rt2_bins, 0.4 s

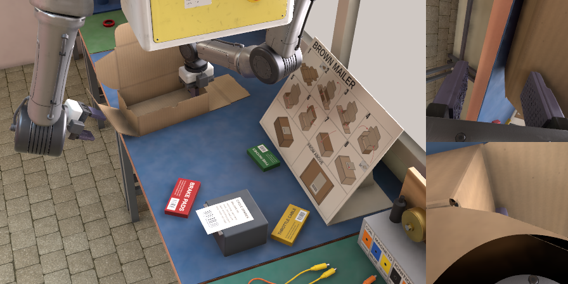R 399 -109 878, 0 0 -100, 16 -99 0, 3. L 324 223 908, 13 -79 -60, 10 -59 80, 60. Base. Camera -942 334 1916, 71 -26 -66, -35 -94 0

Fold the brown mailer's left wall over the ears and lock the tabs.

0 128 128 128 128 128 128 255 135 91 132 120 126 128 93 128 128 128
